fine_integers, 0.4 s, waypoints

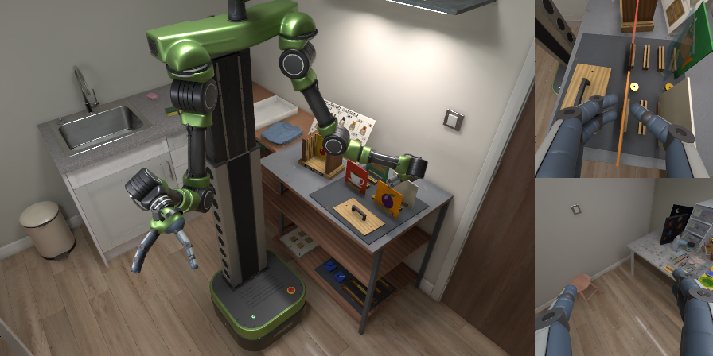R 472 -557 560, 71 -50 -50, -57 -82 0, 126, tips 0 -75 146, 12 74 147, -12 74 147. L 380 555 188, -58 -7 -82, 0 100 -8, 17, tips 0 18 145, 12 -17 147, -12 -16 146. Base. Camera 1137 -694 1331, -64 45 -63, 60 80 -4
47226,-55748,56012,23745,-7487,13671,12610,0,-7485,14559,1151,7365,14673,-1152,7365,14673,37997,55463,18829,-253,-25271,1007,1728,0,1774,14533,1151,-1687,14665,-1152,-1641,14623,0,0,0

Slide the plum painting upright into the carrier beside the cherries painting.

47242,-55738,56006,23748,-7495,13679,12610,0,-7483,14560,1151,7361,14675,-1152,7361,14675,38200,55396,15259,-254,-25270,1006,1724,0,1782,14530,1152,-1665,14661,-1151,-1653,14618,18,-3,-1
